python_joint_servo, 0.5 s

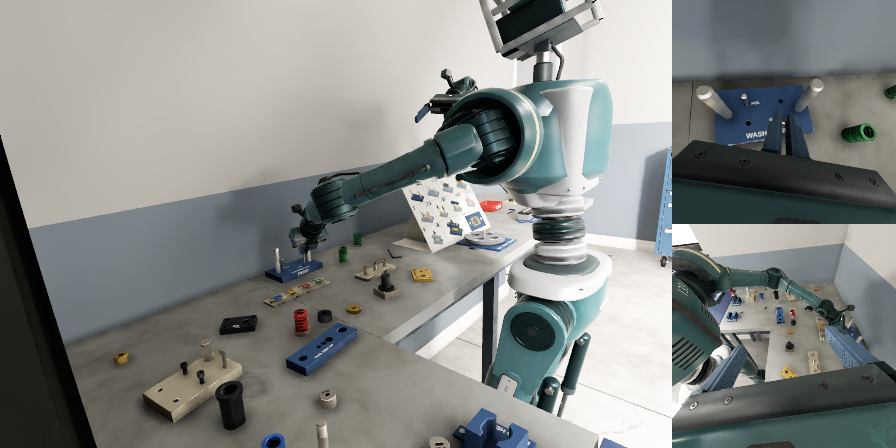R joints 57 36 -12 117 -65 91 -24, 359 -106 466, -5 90 -44, 99 11 11, 110. L joints 66 38 -86 71 -126 31 30, 672 207 82, 67 -24 -70, -33 -94 0, 7. Torso joints 496. Base. Camera -282 925 461, 71 -66 -24, -69 -72 -8
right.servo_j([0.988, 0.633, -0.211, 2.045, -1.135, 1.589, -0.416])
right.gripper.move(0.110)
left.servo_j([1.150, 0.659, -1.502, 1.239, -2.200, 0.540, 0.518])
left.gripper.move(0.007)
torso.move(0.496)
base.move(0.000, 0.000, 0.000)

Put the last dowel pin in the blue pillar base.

left.servo_j([1.144, 0.633, -1.506, 1.200, -2.197, 0.523, 0.498])
left.gripper.move(0.000)
